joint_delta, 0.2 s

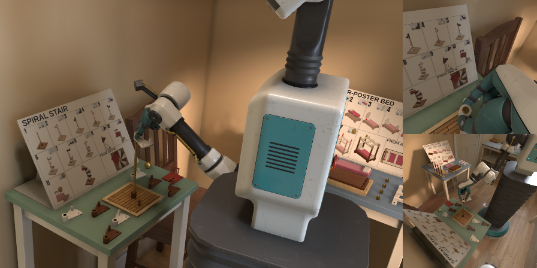R joints 12 11 119 -14 -94 71, 480 -336 248, 40 18 -90, 40 -92 0, 5, tips 16 31 124, 16 58 126, 6 44 66, -10 41 59, -22 41 53. Torso joints 422. Base. Camera -84 852 872, 26 -87 -42, -94 -33 10

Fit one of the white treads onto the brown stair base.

R483500488502529506495t500506498i501494498m500500500r500500500l500500500 B500500500
